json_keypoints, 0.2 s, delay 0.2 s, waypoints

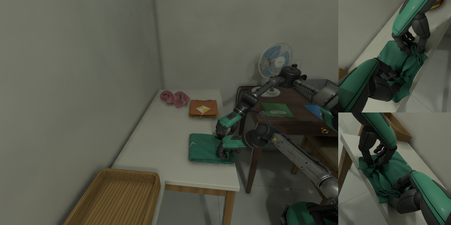R 625 -147 20, 11 7 -99, 85 50 13, 1, tips 17 43 122, 21 59 125, 4 59 124, -13 54 122, -28 56 109. L 624 -34 20, 11 -6 -99, -86 50 -13, 1, tips 17 -43 122, 21 -60 125, 4 -59 125, -13 -54 121, -28 -56 109. Base. Camera 732 543 553, 20 -85 -48, -98 -19 -9
{"right": {"points": [611.0, -155.2, 138.5, 615.9, -151.9, 18.2, 633.6, -141.5, 21.0], "thumb": [17.4, 43.2, 121.8], "index": [21.2, 59.1, 125.1], "middle": [4.4, 58.7, 124.5], "ring": [-12.7, 53.9, 121.7], "little": [-28.0, 56.5, 108.8]}, "left": {"points": [610.1, -27.3, 139.1, 614.7, -29.1, 18.7, 633.0, -39.7, 21.5], "thumb": [16.8, -42.9, 121.9], "index": [21.3, -59.5, 125.3], "middle": [3.8, -58.9, 124.5], "ring": [-12.6, -54.3, 121.2], "little": [-27.7, -55.9, 109.2]}, "base": [0.0, 0.0, 0.000]}

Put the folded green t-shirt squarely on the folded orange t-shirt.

{"right": {"points": [587.5, -156.7, 135.2, 590.4, -154.6, 14.8, 607.4, -144.3, 17.1], "thumb": [17.3, 55.2, 116.4], "index": [20.5, 47.9, 121.0], "middle": [4.7, 53.6, 122.4], "ring": [-12.6, 53.7, 121.7], "little": [-27.9, 56.4, 108.9]}, "left": {"points": [586.4, -24.7, 135.6, 590.4, -27.0, 15.3, 607.6, -36.9, 17.7], "thumb": [17.5, -55.7, 116.7], "index": [20.1, -48.5, 121.1], "middle": [4.2, -54.0, 122.7], "ring": [-12.6, -54.9, 121.2], "little": [-27.6, -55.9, 109.2]}, "base": [-0.3, 0.2, 0.000]}
